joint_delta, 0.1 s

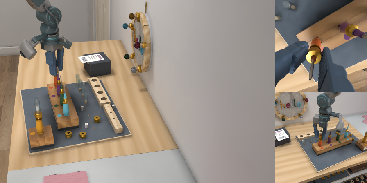R joints -41 38 107 -1 35 -107, 432 343 134, 0 -1 -100, -53 -85 1, 24. Torso joints 249. Base. Camera 625 -1000 822, 11 86 -51, 99 -10 4

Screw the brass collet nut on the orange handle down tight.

R497500500510498780476 B500500500
